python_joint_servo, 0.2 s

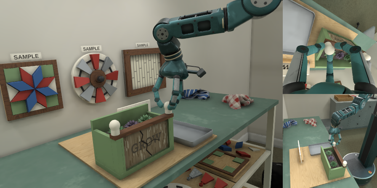R joints -23 47 38 -21 -97 -61, 573 204 174, 4 28 -96, 11 95 28, 31, tips 0 -25 152, 21 12 153, -20 12 153. Torso joints 840. Base. Camera 158 752 361, 69 -70 -21, -72 -69 -7
arm.servo_j([-0.398, 0.829, 0.669, -0.361, -1.700, -1.061])
arm.gripper.move(0.031)
arm.move_thumb(0.000, -0.025, 0.152)
arm.move_index(0.021, 0.012, 0.153)
arm.move_middle(-0.020, 0.012, 0.153)
torso.move(0.840)
base.move(0.000, 0.000, 0.000)

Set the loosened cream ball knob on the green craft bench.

arm.servo_j([-0.397, 0.847, 0.635, -0.218, -1.840, -0.554])
arm.gripper.move(0.032)
arm.move_thumb(0.000, -0.024, 0.153)
arm.move_middle(-0.021, 0.012, 0.153)
